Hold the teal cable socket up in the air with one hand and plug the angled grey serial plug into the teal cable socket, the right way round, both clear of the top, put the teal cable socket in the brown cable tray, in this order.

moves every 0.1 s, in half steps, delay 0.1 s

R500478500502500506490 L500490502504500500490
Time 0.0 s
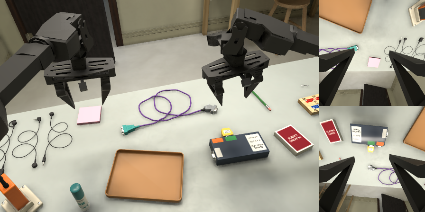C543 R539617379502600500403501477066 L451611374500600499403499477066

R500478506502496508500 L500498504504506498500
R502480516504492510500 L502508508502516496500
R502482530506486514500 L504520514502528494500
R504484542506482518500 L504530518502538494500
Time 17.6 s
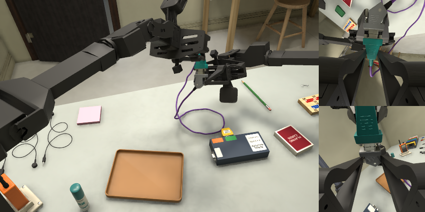C543 R520608391434481428429546553033 L521595400563562546423542548021

R510468534502506508500 L504484494
R514458548502508510500 L510492488502504500500
R521450564502512512500 L516502480498506502500
R527440580502516512500 L522512474496508504500
R533432596502520514500 L528520468494512504500
R537424608502524516500 L532526462492514506500
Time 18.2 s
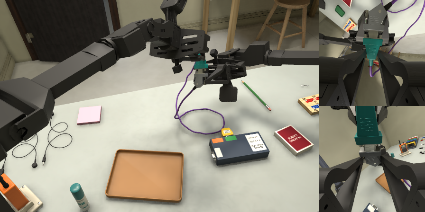C543 R520607391434481427428545553033 L521595400563562546423542548021

R541416618502526518500 L536532458490514506500
R543412624 L536534456490514506500
R545408630502528520500 L538534456490514506500
R545408632 L538536454
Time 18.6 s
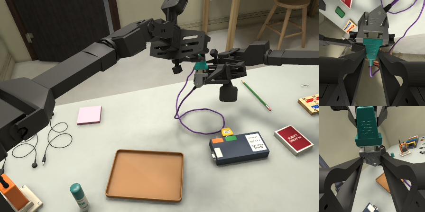C543 R520607391434481427428545553033 L521595400563563546423542549021

R545408630 L538536454
hold
R543414626 L538536456
R535426606500522516500 L530524464492512504500
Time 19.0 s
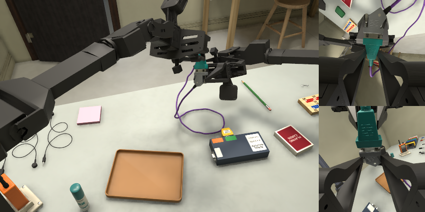C543 R520606392434482427428545553033 L521595400563562546423541549021

R525442580500518514500 L520510476496508502500
R517456554498512510500 L510496486500504500500
R508470530498506508500 L502482496502500498500
R504480512498502506500 L496474502506498496500
R500486500498500504500 L492468508
R500488498 L490466508508498496500
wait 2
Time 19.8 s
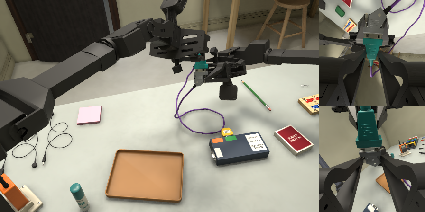C543 R520606392434481427428545553033 L521595400563562546423542549021

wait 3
R502484506500500504524 L494470504
R504480512500502504500 L496474502506500498500
R506478514
R508476516 L500476500
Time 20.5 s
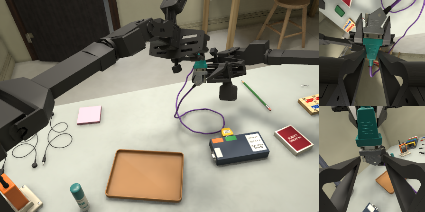C543 R520607392434481427429545553048 L520595400563562547423542548021

R522474526502502506500
R542470538504502508500
R569472555
R593468565506502508500 L498476498
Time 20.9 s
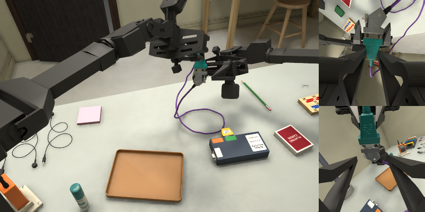C543 R523608396433481428429546553057 L520595400563562546423542549021

R611456561 L490486486504506504500
R620452545508500508500 L482500472502512514500
R626450521 L472516456498518524500
R626450505 L465522444498524530500
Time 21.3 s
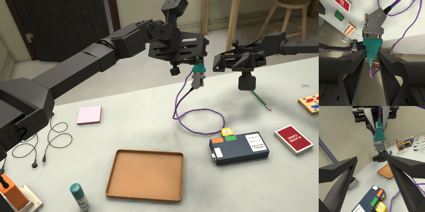C543 R539608406433481429429545555057 L519598398561566543423538551021

R622450497504498504500 L463524438498526534500
R612452495 L463528436496528534500
R592456495 L463530436496528536500
R572462493 L463532436494530536500
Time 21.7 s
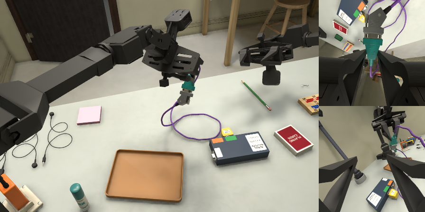C543 R558606407433481428429545554057 L514606390552579532425525561021

R546466492 L461532438494528536500
R526470492504498506500 L461532438494528534500
L461532440494528534500
L461534440494530534500
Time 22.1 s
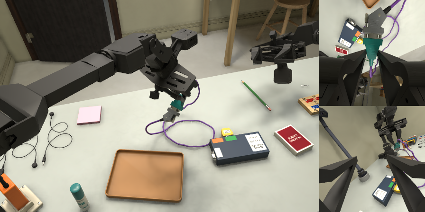C543 R564605407433481428429546554057 L507615380538590520431513571021

R506472494506500506500 L461540442494528536500
L461544442492528536500
L461548442490528536500
L461554444490530536500
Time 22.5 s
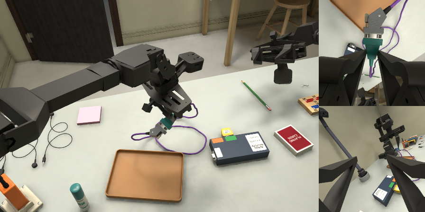C543 R565605406433480428429546554057 L501624371521597510441504581021

L461560446488528538500
L463566448488528538500
L465572450488528538500
L468576454488530536500
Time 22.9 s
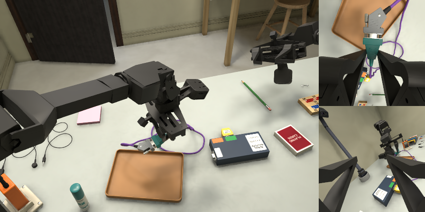C543 R565605406433480428429546554057 L495634363501600502454499589021

L472580462490528534500
L478580472490526530500
L484568480492522524500
L490554486494518518500
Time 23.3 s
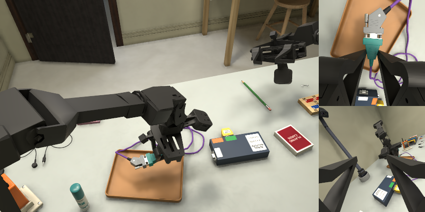C543 R565605406433480428429546554057 L491648357482598497469497595021

L494532492498512510500
R504470496
hold
hold
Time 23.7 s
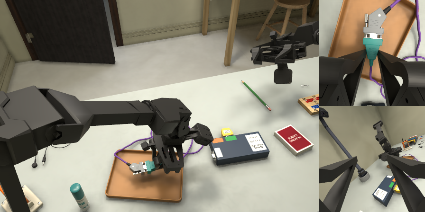C543 R565605406433480428429546554057 L490653355476597496475498597021

L500514502
L500530502
L500542502
L500544502
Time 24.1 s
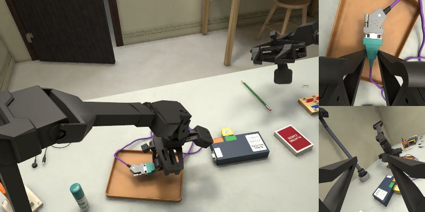C543 R565605406433480428429546554057 L490656355476597496475498597021

L500532502
hold
hold
hold
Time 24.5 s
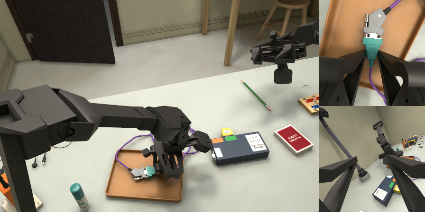C543 R565605406433480428429546554057 L490660356476597497476497597021

L502498500502500500528
L504488502502500498500
L504486502
L506482502
L510460504
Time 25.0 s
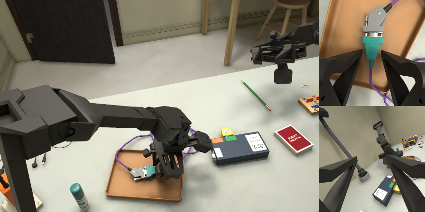C543 R565605406433480428429546554057 L490660356476597497475497597040

L514434506504500496500
L518398508
L518370508
L514354506
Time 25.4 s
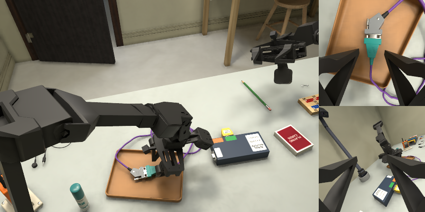C543 R565605406433480428429545554057 L490654355474597496475498597049

L510352502
L508372502
L506398502
L506430502
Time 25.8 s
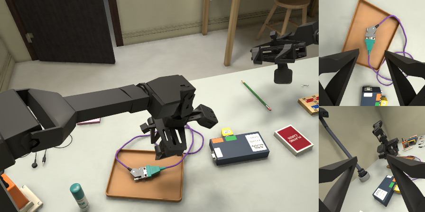C543 R565605406433480428429545554057 L491635355475597496475498597049

hold
hold
hold
L506476504
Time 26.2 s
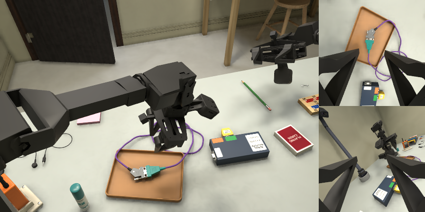C543 R565605406433480428429545554057 L491629355475597496475498597049

hold
hold
hold
hold
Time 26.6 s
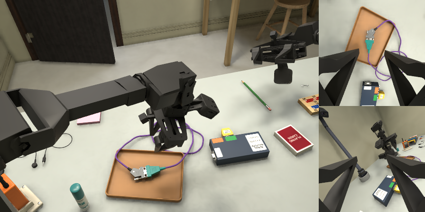C543 R565605406433480428429545554057 L491629355475597496475498597049

hold
hold
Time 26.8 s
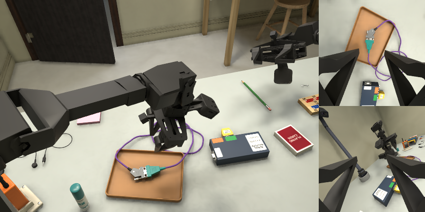C543 R565605406433480428429545554057 L491629355475597496475498597049

hold
hold
hold
hold
hold
hold
hold
hold
hold
hold
R504472496
done
